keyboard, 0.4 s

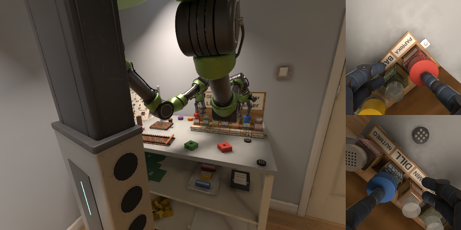R 429 342 959, 2 100 1, -89 2 -45, 53, tips 0 -36 146, 12 35 147, -12 34 147. L 166 342 1072, -1 100 2, -29 -2 96, 54, tips 0 36 147, 12 -35 147, -12 -35 147. Base. Camera 478, -2 31 95, 100 6 0

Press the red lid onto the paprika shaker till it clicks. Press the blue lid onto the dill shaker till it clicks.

R> d22 f10 w11 thumb 0 1 -1 L> a9 f10 w24 thumb 0 0 -1
